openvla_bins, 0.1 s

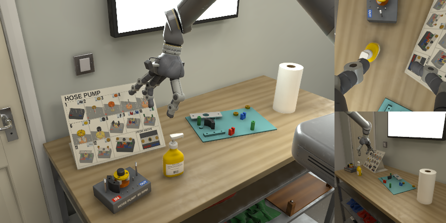R -21 -18 1059, -19 94 28, -67 -33 66, 74, tips 0 -49 176, 30 124 157, 0 48 178, -30 124 158. Base. Camera 1535, -1 -89 -46

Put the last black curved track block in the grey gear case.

140 121 141 128 128 128 125 128 128 128 128 128 128 128 128 128 128 128 128 128 128 128
